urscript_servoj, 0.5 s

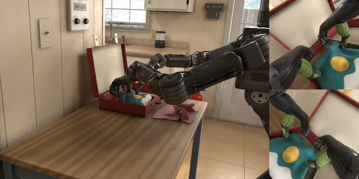R joints 61 26 -69 84 40 -47 39, 617 -28 77, 17 21 -96, 90 38 24, 56, tips 15 11 124, 21 82 125, 4 82 125, -13 83 122, -28 86 110. L joints 60 31 -67 85 44 -46 35, 620 75 75, 16 -19 -97, -90 36 -22, 56, tips 15 -11 124, 21 -83 125, 4 -82 125, -12 -83 122, -28 -85 110. Torso joints 447. Base. Camera 99 1202 461, 36 -89 -27, -92 -39 4
servoj([1.0639, 0.4535, -1.2044, 1.4623, 0.6986, -0.8235, 0.6880]) # right
rq_move(106) # right
set_thumb([0.015, 0.011, 0.124]) # right
set_index([0.021, 0.082, 0.125]) # right
set_middle([0.004, 0.082, 0.125]) # right
set_ring([-0.013, 0.083, 0.122]) # right
set_little([-0.028, 0.086, 0.110]) # right
servoj([1.0454, 0.5476, -1.1687, 1.4829, 0.7762, -0.8095, 0.6041]) # left
rq_move(105) # left
set_thumb([0.015, -0.011, 0.124]) # left
set_index([0.021, -0.083, 0.125]) # left
set_middle([0.004, -0.082, 0.125]) # left
set_ring([-0.012, -0.083, 0.122]) # left
set_little([-0.028, -0.085, 0.110]) # left
set_torso([0.447])
set_base([0.000, 0.000, 0.0000])

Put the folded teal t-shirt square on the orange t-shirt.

servoj([1.1356, 0.4791, -1.2009, 1.5135, 0.7694, -0.8997, 0.6868]) # right
rq_move(105) # right
set_little([-0.028, 0.085, 0.110]) # right
servoj([1.1018, 0.5684, -1.1458, 1.5287, 0.8367, -0.8903, 0.5940]) # left
set_index([0.021, -0.082, 0.125]) # left
set_base([0.000, 0.000, 0.0001])
